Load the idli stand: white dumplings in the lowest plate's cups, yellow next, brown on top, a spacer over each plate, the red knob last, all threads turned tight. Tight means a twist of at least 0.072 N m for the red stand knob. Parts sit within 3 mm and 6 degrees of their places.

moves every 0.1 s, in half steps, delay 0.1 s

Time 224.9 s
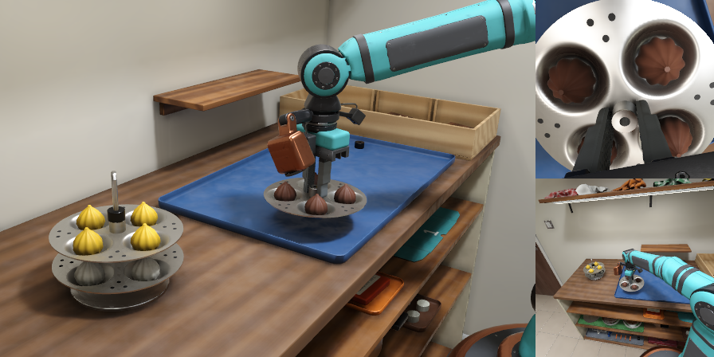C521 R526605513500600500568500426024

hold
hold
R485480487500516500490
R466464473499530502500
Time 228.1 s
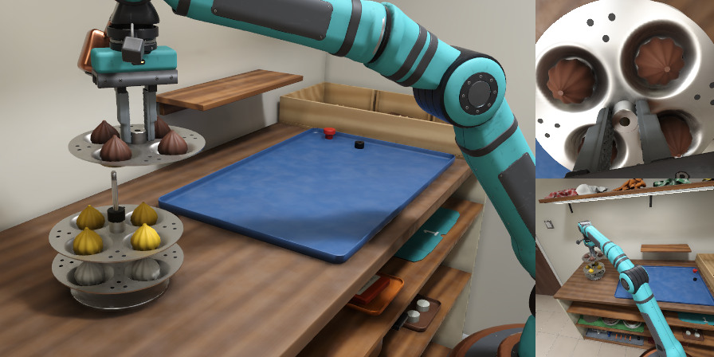C521 R453565459500600500408500462024

R473516477500524500500
hold
R502496501500502500500
R504494501
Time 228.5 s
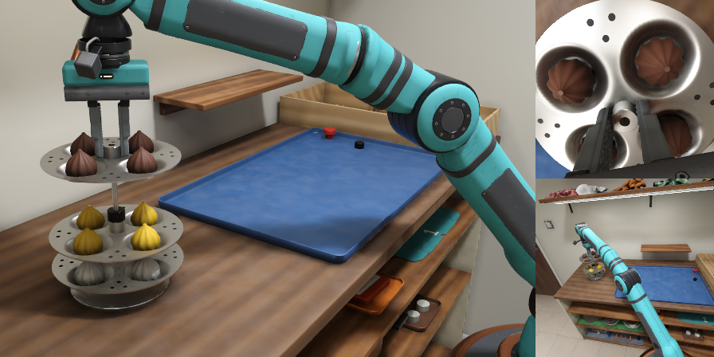C521 R447568454500600500402500478024

hold
hold
hold
R504498501
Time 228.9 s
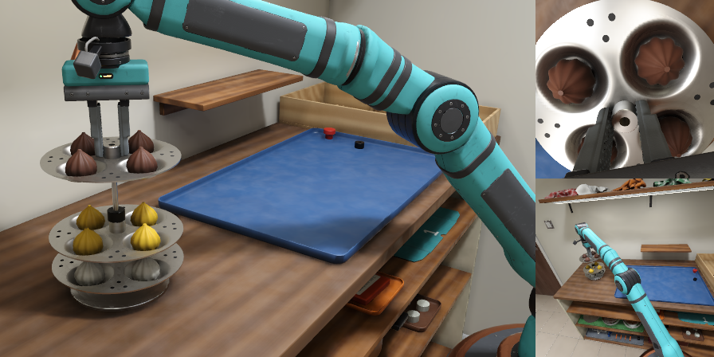C521 R447568454500600500402501479024

R502502499
R502506499
R502508499
R504508501499500502500
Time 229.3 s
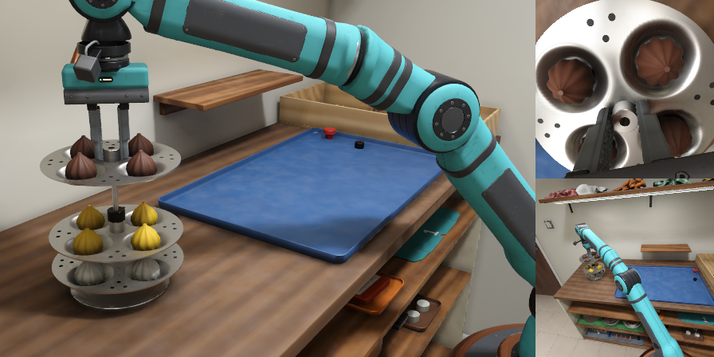C521 R446570454501600500402501479024

R504506501
R504508501
R502508501
R502510501
